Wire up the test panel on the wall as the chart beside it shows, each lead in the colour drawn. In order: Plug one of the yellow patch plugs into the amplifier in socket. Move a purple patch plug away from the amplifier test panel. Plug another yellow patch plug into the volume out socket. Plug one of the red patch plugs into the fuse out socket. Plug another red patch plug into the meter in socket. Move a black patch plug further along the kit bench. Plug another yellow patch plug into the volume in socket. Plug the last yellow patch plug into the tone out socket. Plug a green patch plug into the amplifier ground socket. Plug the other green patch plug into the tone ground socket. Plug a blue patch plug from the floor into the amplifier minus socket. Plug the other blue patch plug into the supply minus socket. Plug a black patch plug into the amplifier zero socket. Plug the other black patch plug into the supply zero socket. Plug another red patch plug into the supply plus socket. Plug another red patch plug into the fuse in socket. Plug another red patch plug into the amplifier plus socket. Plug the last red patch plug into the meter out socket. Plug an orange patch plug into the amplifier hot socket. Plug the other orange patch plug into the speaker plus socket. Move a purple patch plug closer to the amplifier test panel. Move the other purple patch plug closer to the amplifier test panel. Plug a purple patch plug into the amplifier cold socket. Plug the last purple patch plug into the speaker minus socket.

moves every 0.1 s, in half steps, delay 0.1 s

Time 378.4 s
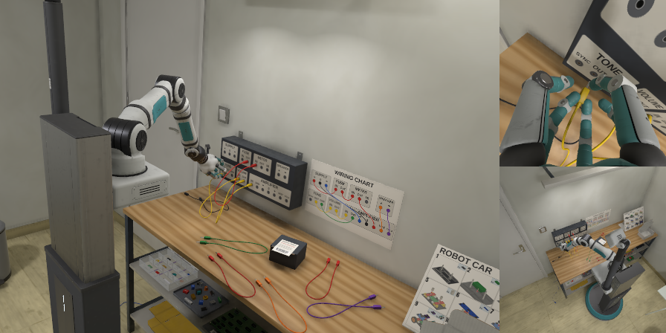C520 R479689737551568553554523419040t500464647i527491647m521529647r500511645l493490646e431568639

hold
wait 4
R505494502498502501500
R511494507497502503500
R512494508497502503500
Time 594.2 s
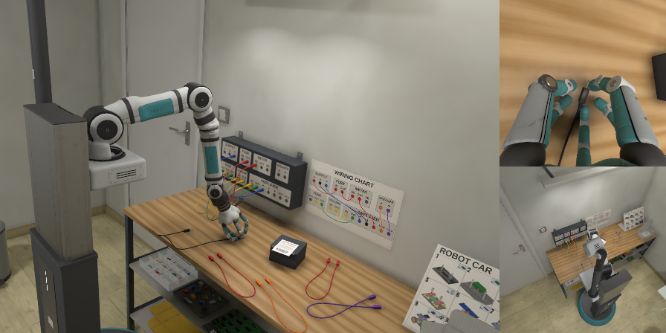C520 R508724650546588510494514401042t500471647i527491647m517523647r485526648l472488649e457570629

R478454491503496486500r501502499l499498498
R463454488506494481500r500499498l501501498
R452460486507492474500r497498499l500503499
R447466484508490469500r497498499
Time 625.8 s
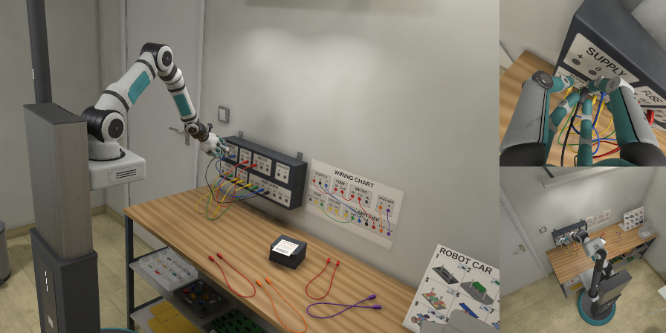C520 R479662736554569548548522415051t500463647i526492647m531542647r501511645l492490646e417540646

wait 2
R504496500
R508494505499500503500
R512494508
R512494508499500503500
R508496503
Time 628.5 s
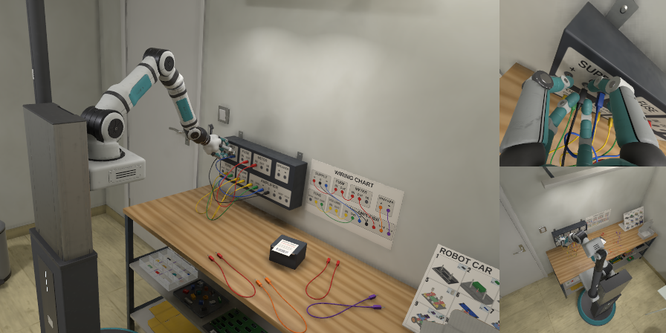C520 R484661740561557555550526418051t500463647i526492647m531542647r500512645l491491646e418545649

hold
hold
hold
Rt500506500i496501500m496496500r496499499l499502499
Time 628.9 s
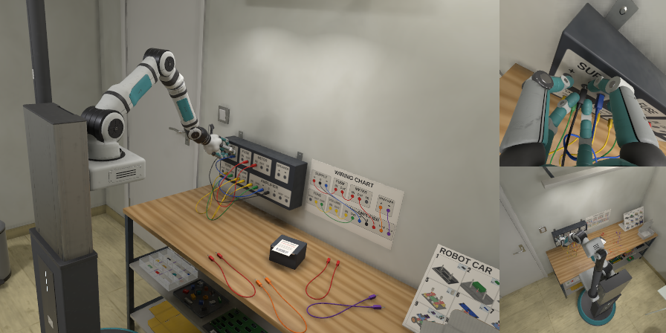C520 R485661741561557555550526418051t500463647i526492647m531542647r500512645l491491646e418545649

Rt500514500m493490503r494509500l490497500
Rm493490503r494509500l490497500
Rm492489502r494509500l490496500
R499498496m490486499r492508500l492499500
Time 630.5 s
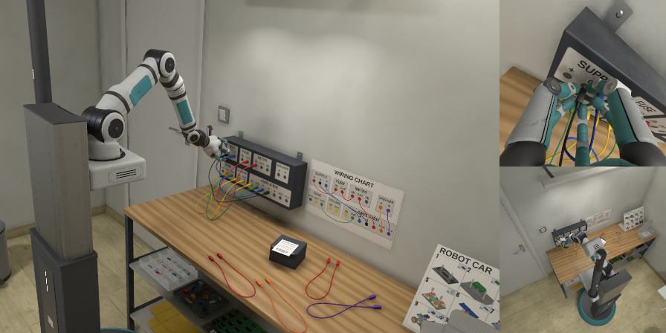C520 R484662740565547560553528420029t500477647i522493647m514518647r487516647l479493647e418547651

R495508493526496473500r501500498
R495508493524496474500r501502499
R498506494521496477500r500503500
R498506494516498481500
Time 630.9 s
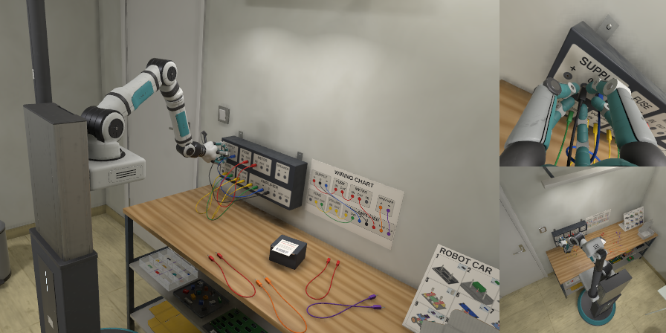C520 R483663740570523568561530427029t500477647i522493647m514518647r488517645l479493647e420557656

R500502494509500490500r499501501
hold
hold
hold
hold
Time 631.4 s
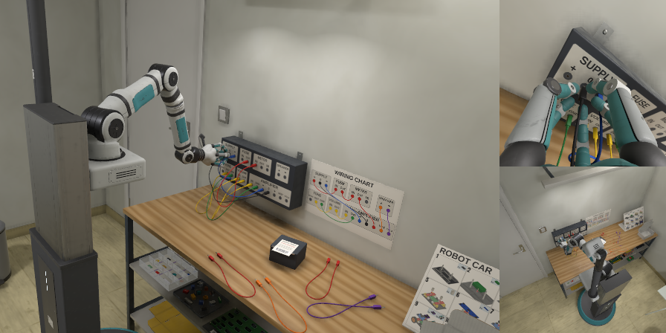C520 R483663739571517569563531428030t500477647i522493647m514518647r487518646l479493647e421560657

hold
R502498499
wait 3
Rt500504500i497501500m498497500r502498500l503501500
Rt500506500i495502500m497496500r503496500l505502500
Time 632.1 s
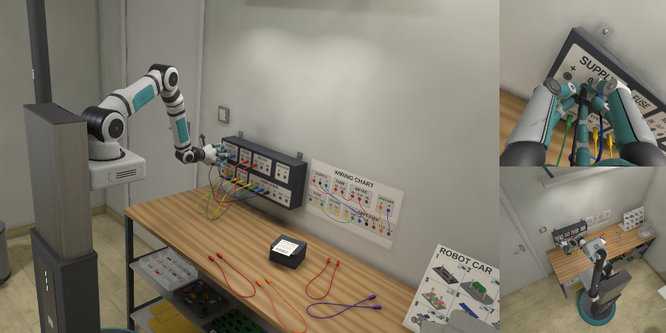C520 R484664740571517569563531428028t500478647i521493647m513518647r487518646l479493647e421560657

Rm497496500
Rt500506500i495502500m497496500r503496500l505502500
Rt500506500i495502500m497496500r503496500l505502500
Rt500506500i495502500m497496500r503496500l505502500
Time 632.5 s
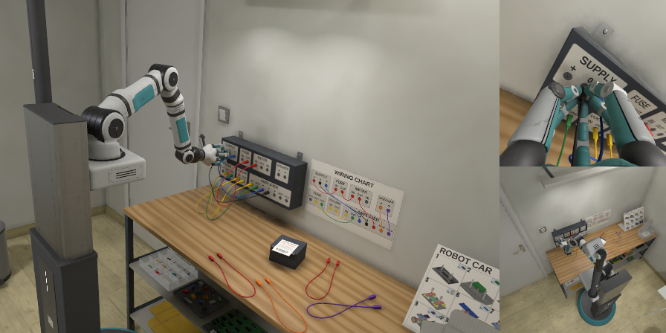C520 R484664740571517569563531428016t500486647i516495647m510513647r490514647l484495647e421560657

Rt500506500i494502500m496495500r503495500l506502500
Rt500501499i494502499m498497499r500499499l501500499
Ri494502499m499499499r500500499
R501498497t500514492i483505489m489485489r511485489l518506489
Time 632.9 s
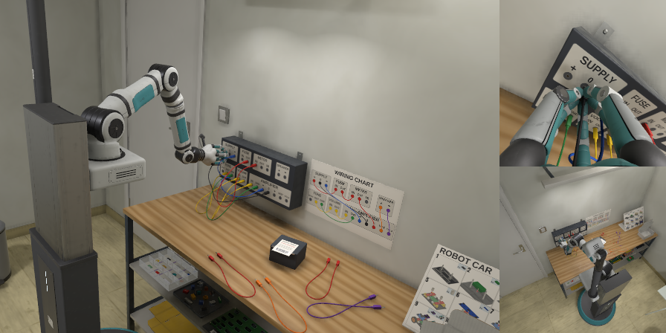C520 R484663740571517569563531428013t500487647i512496648m508512648r490513647l486495647e421560657

Rt500525485i471509477m481473477r520474478l532510477
Rt500525484i470509475m481473475r520473476l532510476
Rr519475477
Rt500524483i469509474m480472474r520474475l531511475
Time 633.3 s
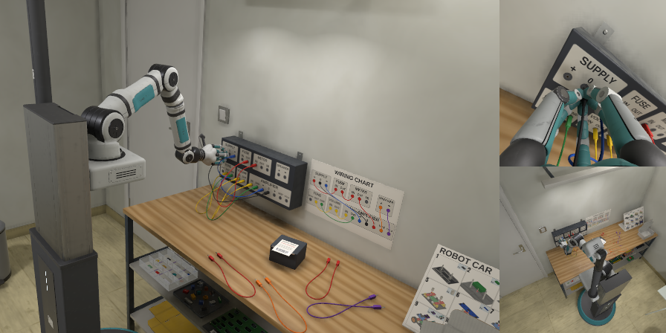C520 R484663740570517569563531428008t500491646i511497647m508511647r492510646l489496646e421560657

Rt500527480i466510469m478469469r521471471l534512470
Rt500529478i463511465m476467465r523469467l537513466
Rt500530476i462512462m475466462r524468464l538513463
R504498499i462511463l538513464
R511498507
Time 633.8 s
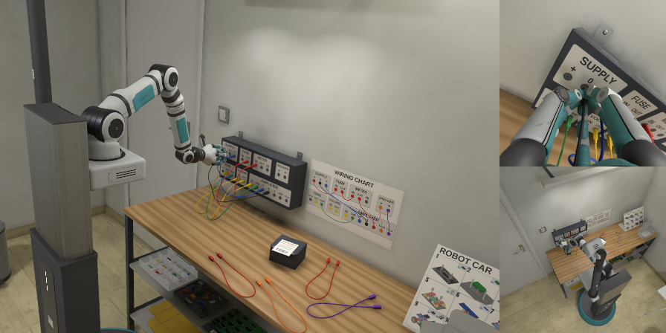C520 R484664740570517569563531428007t500491646i510498646m507511647r492510646l490496646e421560657

R518498513
R523498517500500500500
R527498522
R530498523
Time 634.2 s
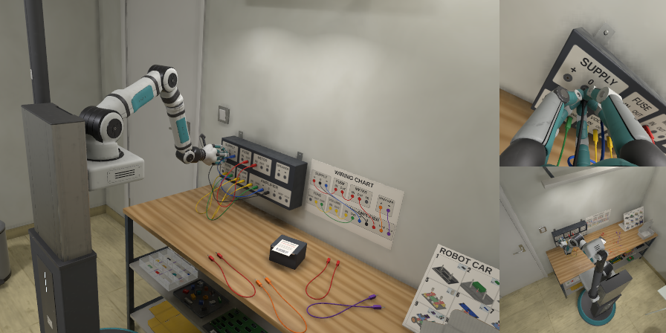C520 R484663741570517569563530428007t500492646i510499646m506512646r491509646l491496646e421562657

R530498523
hold
hold
R518500508
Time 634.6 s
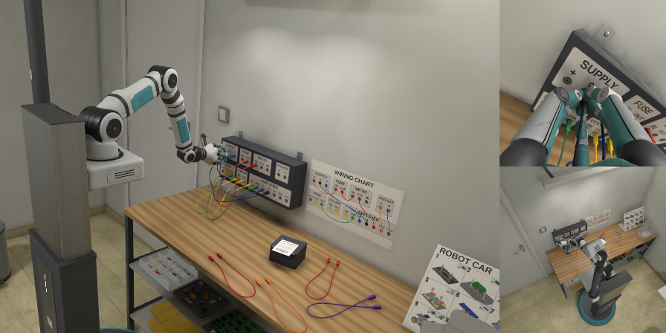C520 R485663742570517569563530428007t500492646i509499645m505512646r490508646l491495646e422562657

R511500502
R505500496
R501500491
R501500491
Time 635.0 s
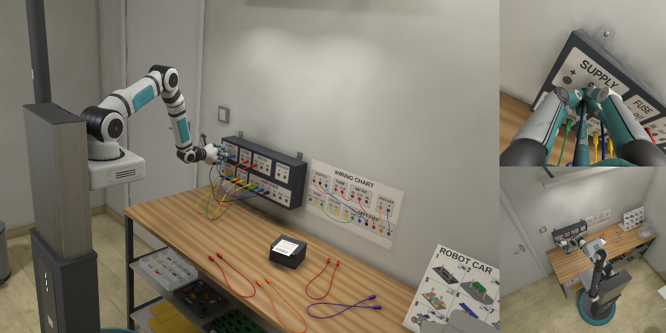C520 R485663742570517569563530429007t500491646i509499645m505512646r490508646l491495646e421561657

hold
hold
R502500493t500525480i467509470m480468468r524473470l533513469
R501498497t500508491i485503486m491483485r513488486l515507486
Rt500487499i509495498m506504497r498508498l491499498
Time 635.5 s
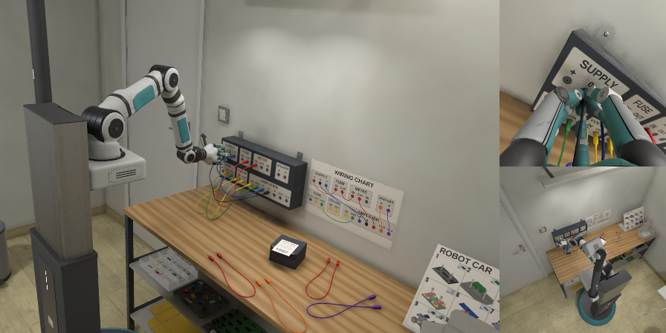C520 R485663742570517569563530428008t500491645i510498645m506512646r490508646l491495646e421561657

R498498494t500480501i518493501m511512500r493516501l482496501
R484498480i520493502m512514501r492518502l479496502
R468494465i515495503m511514503l484496503
R456488452497500503500i506498501m505506501r497505501l494498501
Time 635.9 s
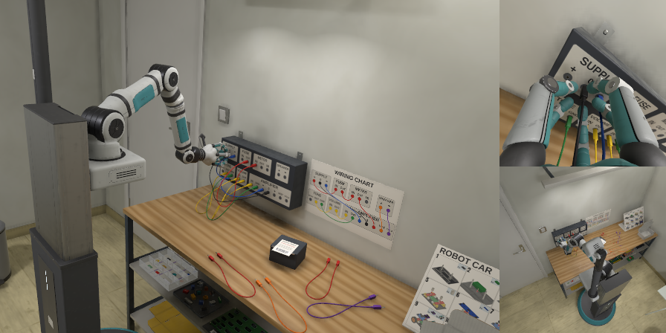C520 R482663738570517569563530428042t500472646i528491646m517524646r483524646l472491646e420559657

R449480444493500509500i500500501m501501501r499500501l500500501
R444468442486500514500m498498500r500499500
R447460445483500517500
R460464457485500516500
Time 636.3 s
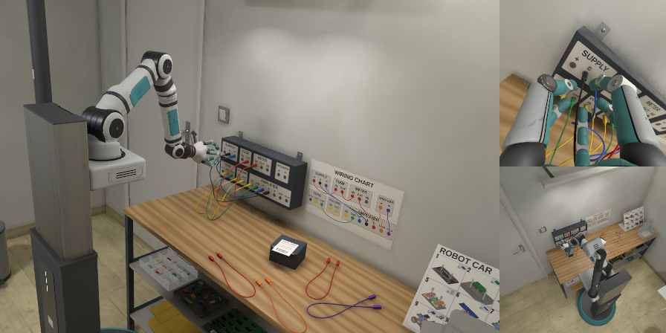C520 R470658726568530567560529426044t500471646i528491647m518524646r483524647l472491647e413543650

R472474472490500512500
R486486486
hold
hold
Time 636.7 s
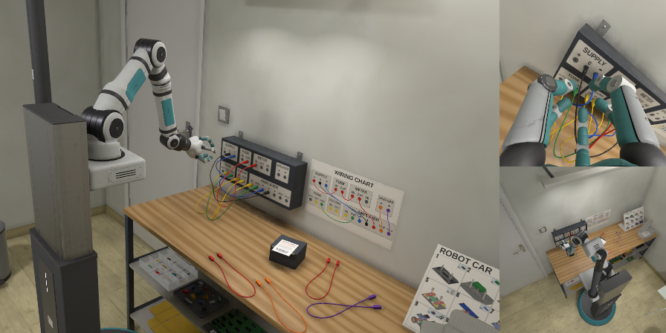C520 R466655722566537565559529424043t500471646i528491647m517524646r483524646l472491647e411537646

hold
R508500476497496499500
R516504451493488498500
R524508427491482499500
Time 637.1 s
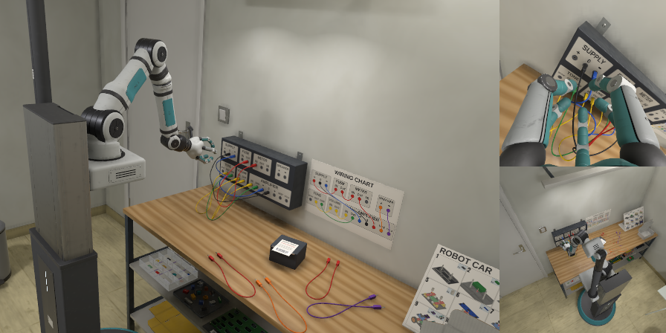C520 R468655718564538567562526426043t500471646i528491647m517524646r483524646l472491647e414535644

R529512408491478499500
R531520394493476503500
R529524389495476504500
R527526385497478508500
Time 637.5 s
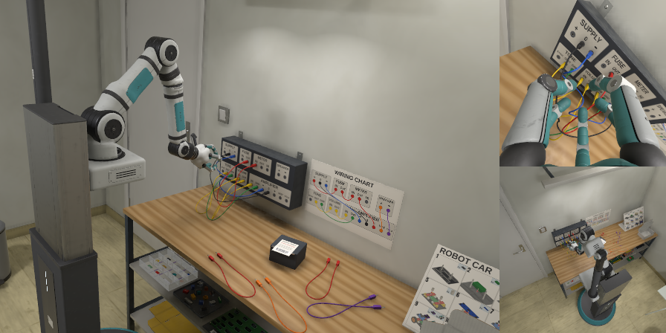C520 R474660696551543575574523437043t500471646i528491647m517524646r483524646l472491647e428533632

R526528388500480511500
R527528389502480510500
R527532391504482511500
R527534391508482510500
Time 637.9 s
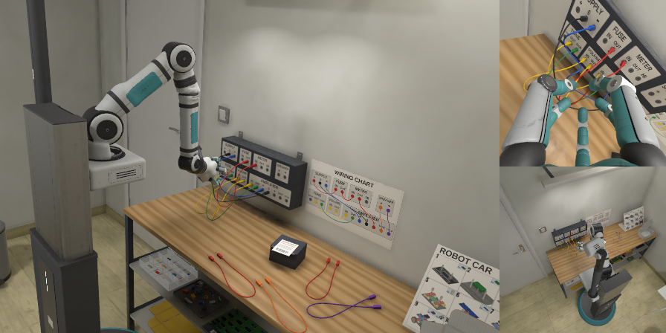C520 R480667671536546581580530448043t500471646i528491647m517524646r483524646l472491647e446537614

R527536391510482509500
R529538389509480507500
R529540389508476503500
R529542389506472500500
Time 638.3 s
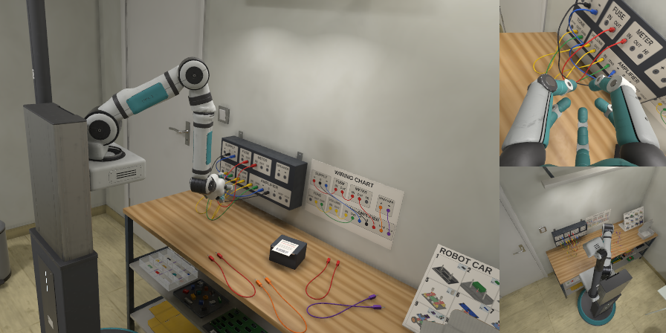C520 R487675647520541589585537463043t500471646i528491647m517524646r483524646l472491647e461549590

R527546389505468496500
R525550392501462491500
R524550393496456489500
R522550395489452487500
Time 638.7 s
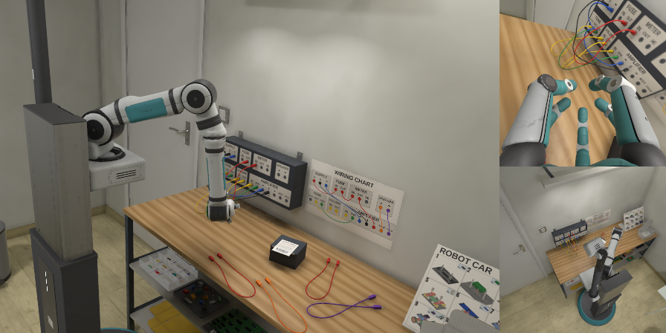C520 R492686623497539592594533489043t500471646i528491647m517524646r483524646l472491647e467564570

R524552399482450486500
R524552405477448485500
R522550412474448486500
R519546426475456490500
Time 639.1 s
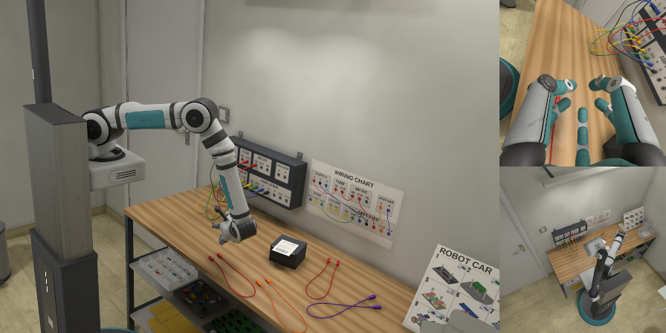C520 R497699600468554578595524522043t500471646i528491647m517524646r483524646l472491647e469575563

R517542442478466493500
R510532464485476495500
R504520483492486497500
R500508496495494498500
